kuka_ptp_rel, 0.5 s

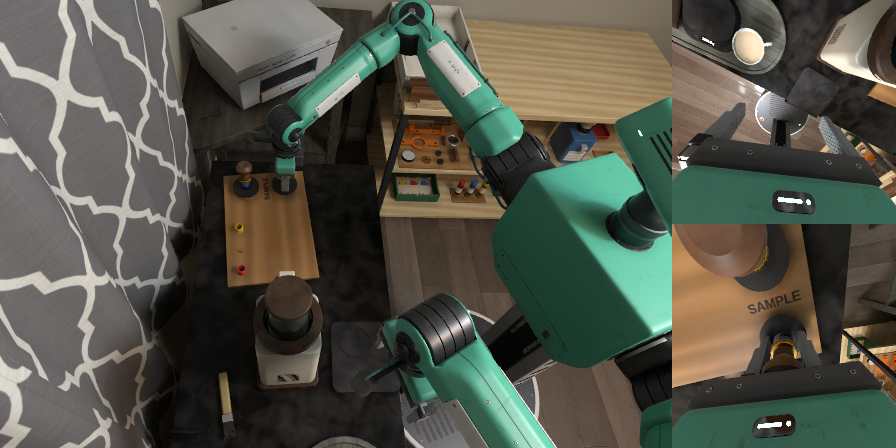R joints -36 107 15 102 -81 66 -145, 490 -552 39, 0 -1 -100, -29 -96 1, 39. L joints 113 29 -88 106 -67 97 -102, 495 71 290, 0 0 -100, 0 -100 0, 110. Torso joints 630. Camera 717 192 1000, -27 -49 -83, -93 35 10

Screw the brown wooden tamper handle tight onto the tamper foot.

R: PTP_REL {A1 -1.10, A2 2.96, A3 -2.52, A4 -0.70, A5 2.02, A6 -3.75, A7 43.29}
R: GRIP(28.8)
L: PTP_REL {A1 -0.10, A2 -0.31, A3 -0.09, A4 -0.56, A5 -0.05, A6 0.09, A7 -0.27}
